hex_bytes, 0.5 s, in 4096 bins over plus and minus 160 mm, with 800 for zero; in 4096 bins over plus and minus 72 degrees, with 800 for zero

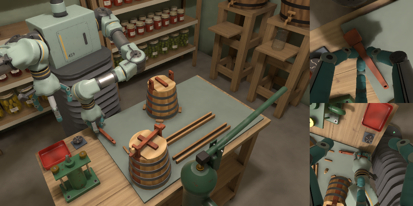R -397 568 655, 0 100 0, -45 0 89, 109, tips 0 -63 147, 54 31 147, -55 31 147. L -316 813 780, 3 100 3, 71 -5 70, 14, tips 0 19 146, 11 -7 144, -11 -7 144. Base. Camera 856, -3 65 76, 100 4 0

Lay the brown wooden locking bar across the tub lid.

8008008008008008003A18008008008008008008008008007D093B27D8127EB983FFF800800800800800800800800800800800800
